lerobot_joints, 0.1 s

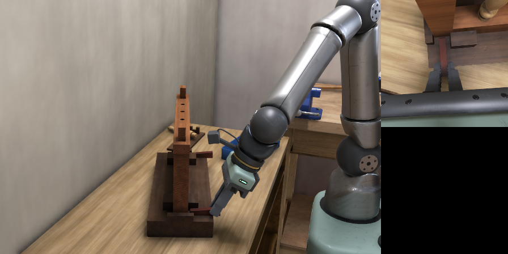R joints -24 7 33 127 -40 31 69, 343 334 59, 43 15 -89, 32 -95 0, 11. Torso joints 247. Base. Camera 134 1178 568, 29 -89 -34, -95 -31 2
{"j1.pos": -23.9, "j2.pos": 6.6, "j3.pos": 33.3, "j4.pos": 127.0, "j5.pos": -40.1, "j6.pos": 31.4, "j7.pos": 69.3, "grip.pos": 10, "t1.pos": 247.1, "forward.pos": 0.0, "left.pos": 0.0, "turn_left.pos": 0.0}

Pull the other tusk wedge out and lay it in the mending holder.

{"j1.pos": -23.8, "j2.pos": 6.6, "j3.pos": 33.3, "j4.pos": 127.0, "j5.pos": -39.9, "j6.pos": 31.4, "j7.pos": 69.2, "grip.pos": 27, "t1.pos": 247.0, "forward.pos": 0.0, "left.pos": 0.0, "turn_left.pos": 0.0}
